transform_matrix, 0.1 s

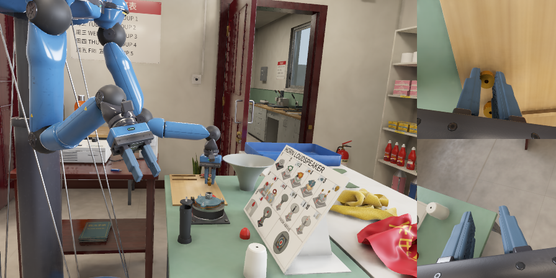R 431 -421 276, 57 -45 -69, -69 -71 -11, 35. L 511 313 30, 1 0 -100, -100 4 -1, 19. Base. Camera 641 -1115 493, -10 98 -18, 99 11 5
right matrix: 0.446 -0.693 0.567 0.431 -0.542 -0.713 -0.446 -0.421 0.713 -0.109 -0.693 0.276; gripper: 0.035
left matrix: -0.045 -0.999 0.006 0.511 -0.999 0.045 0.000 0.313 -0.001 -0.006 -1.000 0.030; gripper: 0.019
base: 0.000 0.000 0.000

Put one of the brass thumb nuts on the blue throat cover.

right matrix: 0.445 -0.693 0.567 0.431 -0.542 -0.713 -0.445 -0.421 0.713 -0.109 -0.693 0.276
left matrix: -0.045 -0.999 0.006 0.512 -0.999 0.045 0.000 0.313 -0.001 -0.006 -1.000 0.041; gripper: 0.010
